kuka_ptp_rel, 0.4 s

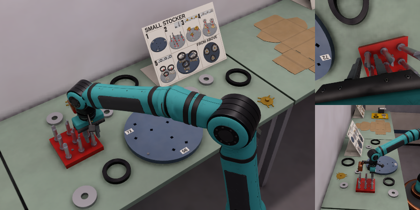R joints -47 7 101 0 72 27, 506 480 871, 0 0 -100, -34 94 0, 36. Camera -428 429 1899, 70 -16 -69, -24 -97 -2

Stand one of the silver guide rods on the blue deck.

PTP_REL {A1 0.03, A2 -0.13, A3 0.10, A4 0.00, A5 0.03, A6 -0.03}
